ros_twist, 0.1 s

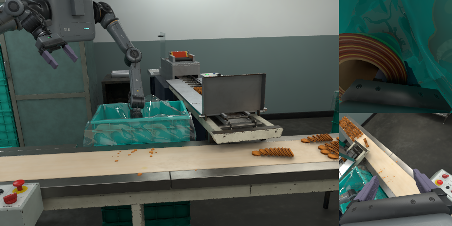R 407 -350 1336, 66 14 -74, 6 -99 -14, 94. L 353 129 758, -1 -1 -100, -3 -100 1, 35. Base. Camera 1421 -1115 1472, -53 80 -29, 84 55 -3

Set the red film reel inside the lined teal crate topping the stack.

right_twist: {linear: {x: 0.000, y: 0.000, z: 0.000}, angular: {x: 0.00, y: 0.00, z: 0.00}}
right_gripper: {position: 0.094}
left_twist: {linear: {x: 0.000, y: 0.000, z: 0.000}, angular: {x: 0.00, y: 0.00, z: 0.00}}
left_gripper: {position: 0.001}
cmd_vel: {linear: {x: 0.000, y: 0.000}, angular: {z: 0.00}}
